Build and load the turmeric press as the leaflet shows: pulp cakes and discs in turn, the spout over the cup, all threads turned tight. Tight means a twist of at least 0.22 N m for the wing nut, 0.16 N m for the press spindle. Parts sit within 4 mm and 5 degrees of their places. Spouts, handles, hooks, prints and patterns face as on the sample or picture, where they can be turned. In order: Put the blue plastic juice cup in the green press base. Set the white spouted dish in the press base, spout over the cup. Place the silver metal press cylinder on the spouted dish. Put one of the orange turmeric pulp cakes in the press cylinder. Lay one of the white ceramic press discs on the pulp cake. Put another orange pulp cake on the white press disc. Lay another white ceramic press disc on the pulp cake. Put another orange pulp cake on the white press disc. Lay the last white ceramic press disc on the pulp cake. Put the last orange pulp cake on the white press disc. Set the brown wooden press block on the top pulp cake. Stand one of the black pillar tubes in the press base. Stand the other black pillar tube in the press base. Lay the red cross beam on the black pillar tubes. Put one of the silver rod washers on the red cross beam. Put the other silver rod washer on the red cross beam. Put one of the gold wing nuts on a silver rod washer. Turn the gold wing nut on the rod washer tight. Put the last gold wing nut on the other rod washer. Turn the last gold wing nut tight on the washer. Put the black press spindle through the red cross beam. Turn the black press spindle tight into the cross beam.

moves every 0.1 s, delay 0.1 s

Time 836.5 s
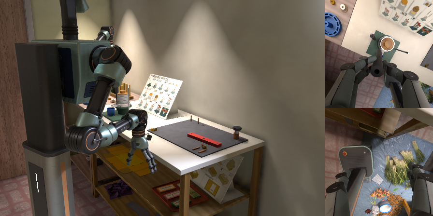C515 R477645541505600497582494443126t500425646i512574647m488574647e432586475 L417552743509598516583501445010t500514645i512487646m488488646e386528666

L540486505512506495500
L542483494508506498500
L539482482502507501500
L532482470495507504500
L522484463490506506500
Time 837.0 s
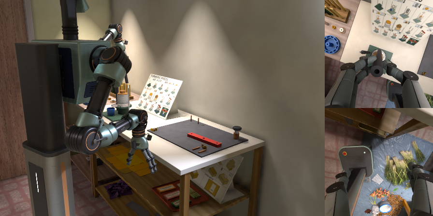C515 R477645541505600497582494443126t500425646i512574647m488574647e432586475 L437545741515595526576505436010t500514645i512487646m488488646e396522661

L514488464489505506500
L507493471490503505500
L503498481493502503500
L500501490496502501500
L499503495498501501500
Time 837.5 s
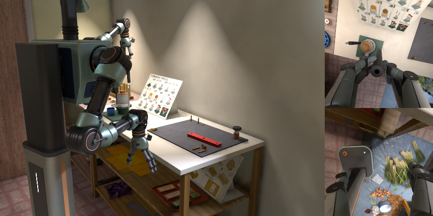C515 R477645541505600497582494443126t500425646i512574647m488574647e432586475 L443541726508599509571501430010t500514645i512487646m488488646e401515658

hold
L499499498499500500500
L499499498
hold
hold
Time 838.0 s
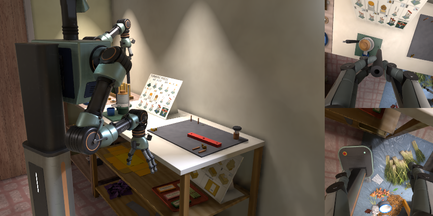C515 R477645541505600497582494443126t500425646i512574647m488574647e432586475 L443542725507599507571500429010t500514645i512487646m488488646e400514658

L500501499501500501500
L501503499502500502500
L501505499502500503500
L501505499
L500503499
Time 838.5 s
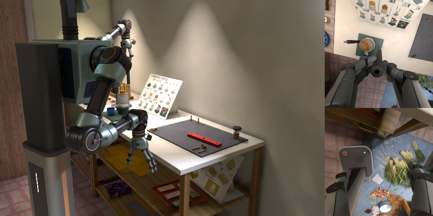C515 R477645541505600497582494443126t500425646i512574647m488574647e432586475 L444544726504599509571504429010t500514645i512487646m488488646e402515658

L499501499
L498500499
L497499499
L497499498
L498499497
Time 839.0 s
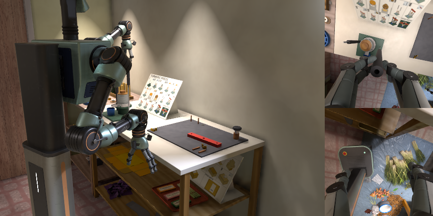C515 R477645541505600497582494443126t500425646i512574647m488574647e432586475 L444545726504599509571504430010t500514645i512487646m488488646e402516658

L500499497
L501499497
hold
L500499499
L500499500
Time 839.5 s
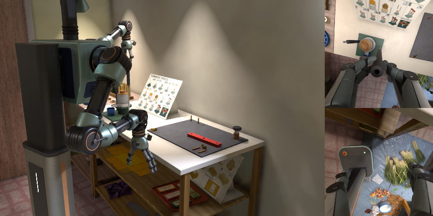C515 R477645541505600497582494443126t500425646i512574647m488574647e432586475 L444545726504599509571504430010t500514645i512487646m488488646e402517658

L499499500
L498499499
L497499499
L498500498
L499502497
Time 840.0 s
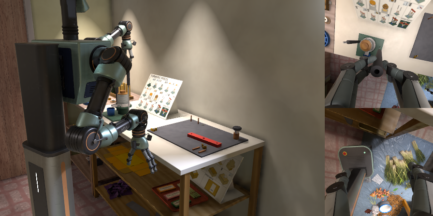C515 R477645541505600497582494443126t500425646i512574647m488574647e432586475 L444545726504599509571504430010t500514645i512487646m488488646e402516658

hold
hold
hold
L499504498
L499511498
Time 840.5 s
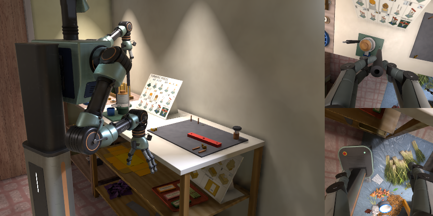C515 R477645541505600497582494443126t500425646i512574647m488574647e432586475 L444546726504599509571504430010t500514645i512487646m488488646e402519658

L499521499
L499528500
L499533499
L499533499
L499535499
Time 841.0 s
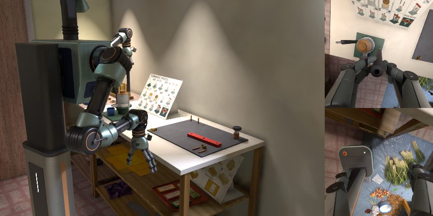C515 R477645541505600497582494443126t500425646i512574647m488574647e432586475 L444560726504599509571504430010t500514645i512487646m488488646e402533658

L499534499
L499535498
L499534499
L499534499
L500534499
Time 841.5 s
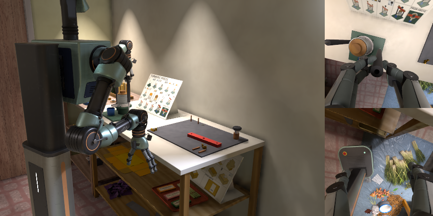C515 R477645541505600497582494443126t500425646i512574647m488574647e432586475 L444579726504599509571504430010t500514645i512487646m488488646e400545656

L500534499
L499534499
L499531499
L499527499
L500519499
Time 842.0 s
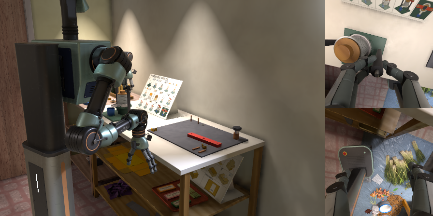C515 R477645541505600497582494443126t500425646i512574647m488574647e432586475 L444598726504599509571504430010t500514645i512487646m488488646e399552654

L500509499
L499503499
hold
hold
hold
hold
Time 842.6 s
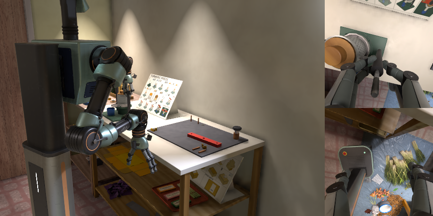C515 R477645541505600497582494443126t500425646i512574647m488574647e432586475 L444602726504599509571504430010t500515645i512487646m488488647e399553654

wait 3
Lt500489496i500509497m500510496
Lt500499500i500501500m500501500
Lt500501500i500499500m500499500
Lt500502500i500497500m500497500
Lt500503499i500496499m500497499
Lt500505500i500494500m500493500
Lt500506500m500492500
Lt500503500m500495500
hold
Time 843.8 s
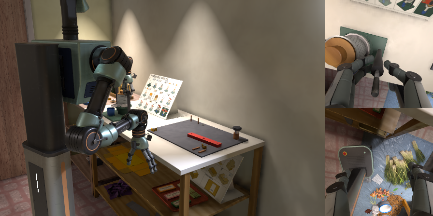C515 R477645541505600497582494443126t500425646i512574647m488574647e432586475 L444602726504599509571504430023t500521645i512481646m488481647e399553654

hold
L499497499m500501500
L499494499
L499489499
L500484499
L500483499
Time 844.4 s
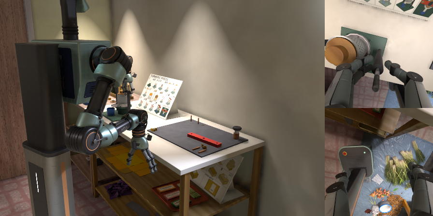C515 R477645541505600497582494443126t500425646i512574647m488574647e432586475 L444600726504599509571504430025t500522645i512479646m488479647e399552654

L499486499
L499491499
hold
hold
hold
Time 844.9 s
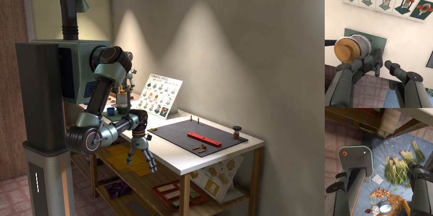C515 R477645541505600497582494443126t500425646i512574647m488574647e432586475 L444594726504599509571504430025t500522645i512479646m488479647e399550655

hold
L499494499500502500500t500505500i500495500m500495500
L499487498500504501500t500512500i500489500m500489500
L498475498500507501500m500489500
L496468497499511501500t500507500i500493500
L487474495499514501500
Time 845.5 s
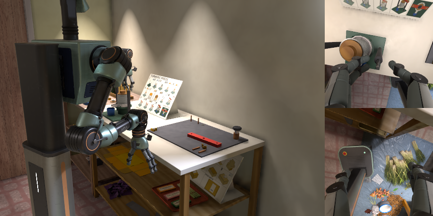C515 R477645541505600497582494443126t500425646i512574647m488574647e432586475 L443587726504600509565504424045t500532645i512470646m488470647e399549655

L479489490499516501500
L473514485498516502500
L471534482498516502500
L475546478498516502500
L483546477498517501500
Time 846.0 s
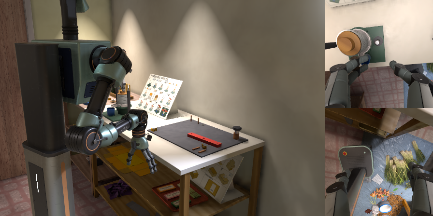C515 R477645541505600497582494443126t500425646i512574647m488574647e432586475 L432592719503600505540504408048t500533645i512469646m488468647e392560653

L492548474498518502500
L500549472499518502500
L510546471499517501500
L517544471499516501500
L520537474499514501500
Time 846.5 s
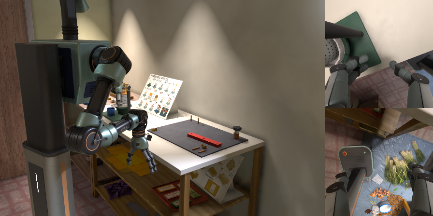C515 R477645541505600497582494443126t500425646i512574647m488574647e432586475 L432620704502600502506502400048t500533645i512468646m488468647e388581639

L518529479499511501500
L512519486499507501500
L507511491500504501500
L503505496500502500500
hold
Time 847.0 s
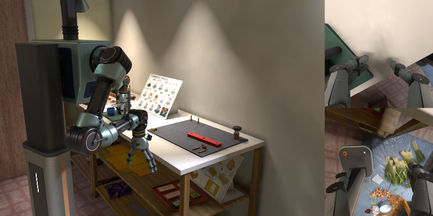C515 R477645541505600497582494443126t500425646i512574647m488574647e432586475 L438630697500600501493501400048t500533645i512468646m488468647e392583633

hold
hold
B500500497
B500499490
B501497479
B502495467
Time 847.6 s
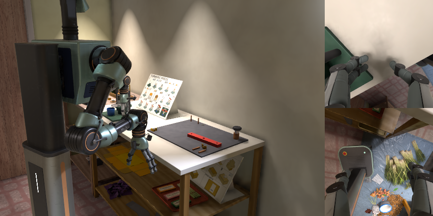C515 R477645539505600496581494441126t500425646i512574647m488574647e431586474 L441630696500600500491500400048t500533645i512468646m488468647e395583633

B502494455
B502493446
B502492440
B503490431
B503490425
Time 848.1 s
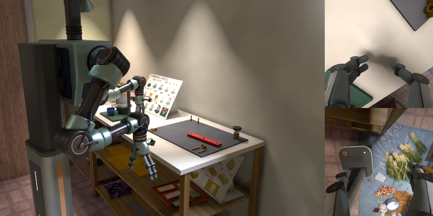C515 R479645525504600496570494429126t500425646i512574647m488574647e423586468 L469630686500600500475500403048t500533645i512468646m488468647e412583631

B503490423
B503489420
B503489420
B503490423
B503490425
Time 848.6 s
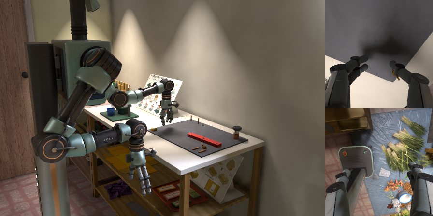C515 R476645498503600495544494411126t500425646i512574647m488574647e403586461 L517630653500600500446500416048t500533645i512468646m488468647e448583618

B502491430
L499499500 B502491437
B502493447
B502494454
B501496465
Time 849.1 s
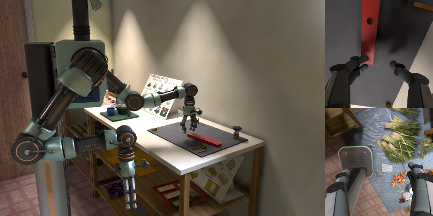C515 R467645478502600494522494403126t500425646i512574647m488574647e389586460 L544630620500600500428500431048t500533645i512468646m488468647e467583603

B501497476
B501498489
hold
hold
hold
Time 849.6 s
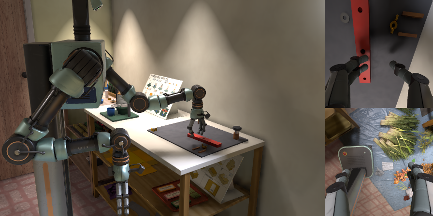C515 R465645474501600494516494401126t500425646i512574647m488574647e386586460 L549630610500600500424500435048t500533645i512468646m488468647e471583599

hold
hold
L500499500
L504499501
L509499503
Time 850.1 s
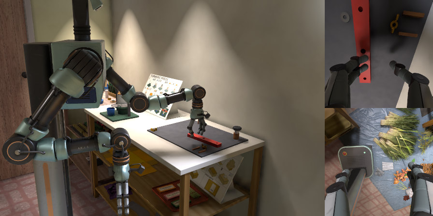C515 R465645474501600494516494402126t500425646i512574647m488574647e386586460 L550630611500600500424500435048t500533645i512468646m488468647e472583600

L518499506500499500500
L523499508
L520498507
L513498505
L506499502
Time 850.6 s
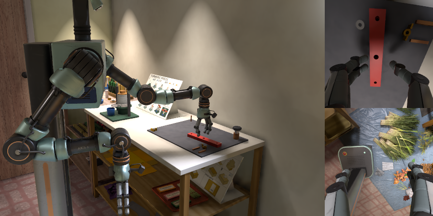C515 R465645474501600494516494402126t500425646i512574647m488574647e386586460 L559630614500600500425500434048t500533645i512468646m488468647e480574602

hold
hold
hold
hold
L500503500500499500500
L499507500
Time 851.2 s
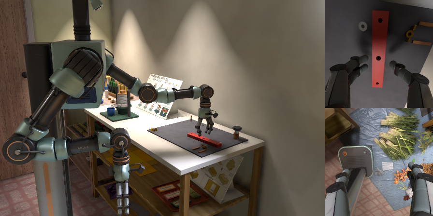C515 R465645474501600494516494402126t500425646i512574647m488574647e386586460 L560630614500600500425500434048t500533645i512468646m488468647e481572602

L499513500
L499517500
L499515501
L498511500
L499505500
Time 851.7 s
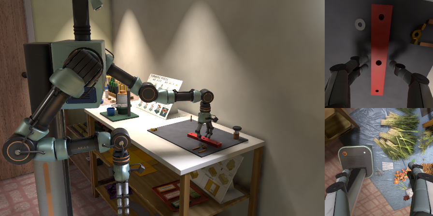C515 R465645474501600494516494402126t500425646i512574647m488574647e386586460 L561638614500600500425500434048t500533645i512468646m488468647e482571602

hold
hold
L498499500
hold
hold
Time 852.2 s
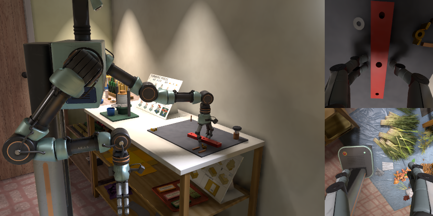C515 R465645474501600494516494402126t500425646i512574647m488574647e386586460 L560639614500600500425500434048t500533645i512468646m488468647e482571602

Lt500496500i500504500m500504500
Li500505500m500505500
Lt500496500m500505500
Lt500496500i500505500m500505500
Lt500495500i500505500m500505500
Lm500505500
